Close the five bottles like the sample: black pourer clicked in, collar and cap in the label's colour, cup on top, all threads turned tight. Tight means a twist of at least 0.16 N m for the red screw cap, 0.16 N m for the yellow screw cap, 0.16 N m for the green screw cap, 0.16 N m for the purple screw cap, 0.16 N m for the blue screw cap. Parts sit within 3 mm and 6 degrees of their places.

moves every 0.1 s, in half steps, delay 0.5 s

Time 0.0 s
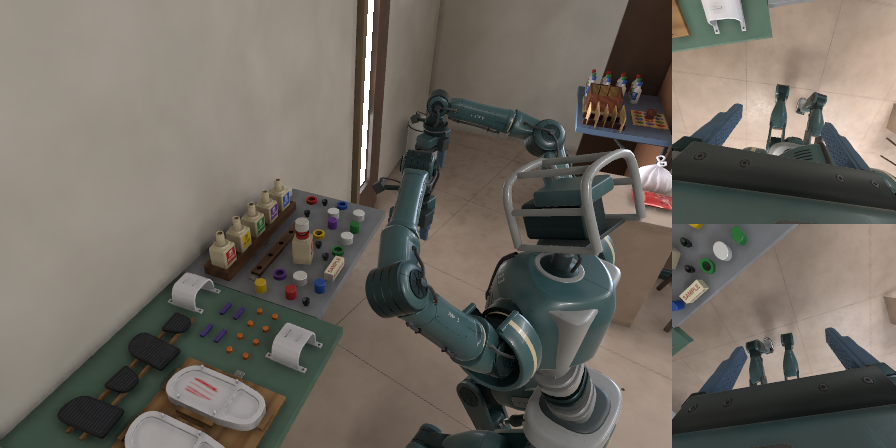C536 R568682559499600500570500571110e638645538 L538678459500600501570500572110e522643389

hold
R500496500 L500496500
R500488500e500488500 L500488500e500488500
R500474500e500472500 L500474500e500472500
R500462500e500462500 L500464500e500462500
R500454500e498458498 L500454500e500458502
R500450500e498458498 L500448500e502456502
R500452500e500458498 L500452500e500458502
R500460500e500460500 L500460500e500460500
R500460500e500460500 L500462500e500460500
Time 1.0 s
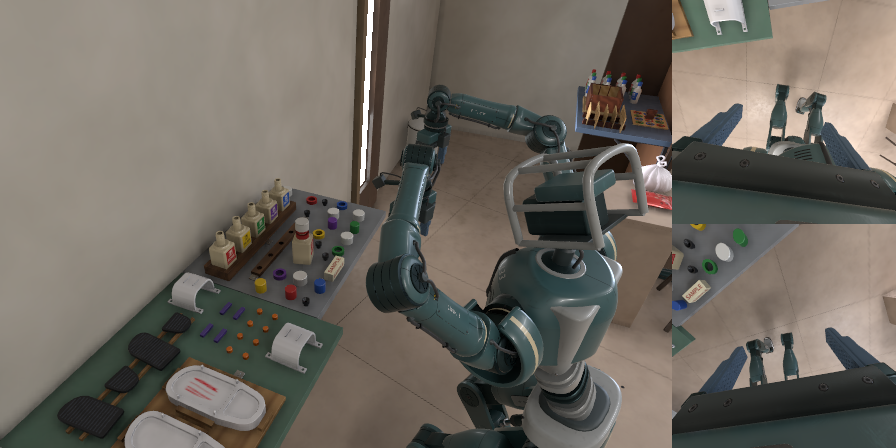C536 R568676559499600500570500571110e638639538 L538672459500600501570500572110e522638389

R500460500e500460500 L500460500e500460500
R500460500e500460500 L500460500e500460500
R500462500e500460502 L500462500e500460500
R500460500e500460500 L500460500e500460500
R500462500e500460500 L500460500e500460500
